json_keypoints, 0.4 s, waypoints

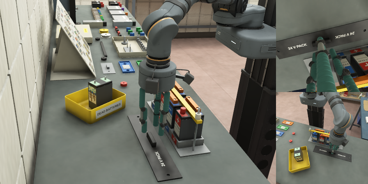R 551 423 58, -1 -1 -100, 55 -84 0, 42. Camera 779 1178 561, -20 -87 -45, -98 21 4
{"arm": {"points": [552.6, 424.1, 177.8, 534.3, 449.3, 57.8, 568.5, 397.1, 57.9]}}

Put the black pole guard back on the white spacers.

{"arm": {"points": [552.2, 424.8, 141.5, 534.4, 450.4, 21.6, 568.5, 398.2, 21.5]}}
